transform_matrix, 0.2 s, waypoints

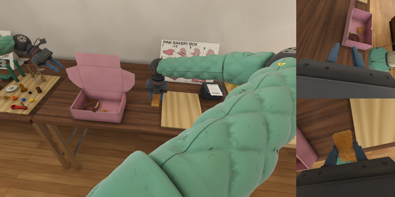R 791 -338 910, 0 0 -100, -3 -100 0, 43. L 881 235 1008, -2 -75 -66, -100 0 2, 35. Base. Camera 128 -333 1528, 73 4 -68, 9 -100 3
right matrix: 1.000 -0.027 0.002 0.791 -0.027 -1.000 -0.002 -0.338 0.002 0.002 -1.000 0.910; gripper: 0.043
left matrix: 0.014 -1.000 -0.018 0.881 -0.658 0.004 -0.753 0.235 0.753 0.023 -0.658 1.008; gripper: 0.035
base: 0.000 0.000 0.000

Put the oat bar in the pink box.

right matrix: 1.000 -0.018 0.002 0.797 -0.018 -1.000 0.001 -0.283 0.002 -0.001 -1.000 0.910; gripper: 0.042
left matrix: 0.013 -1.000 -0.017 0.881 -0.658 0.004 -0.753 0.236 0.753 0.021 -0.658 1.009
